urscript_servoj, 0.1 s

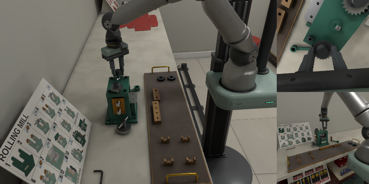R joints 66 34 -35 89 21 64 -141, 38 -555 212, 0 0 -100, 58 -81 0, 33. Torso joints 512. Base. Camera 973 -439 718, -83 -3 -56, 1 100 -7
servoj([1.1503, 0.5890, -0.6134, 1.5506, 0.3650, 1.1205, -2.4647])
rq_move(179)
set_torso([0.512])
set_base([0.000, 0.000, 0.0000])

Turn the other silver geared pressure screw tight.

servoj([1.1497, 0.5890, -0.6140, 1.5510, 0.3654, 1.1204, -2.4630])
rq_move(255)
set_base([0.000, 0.000, 0.0003])
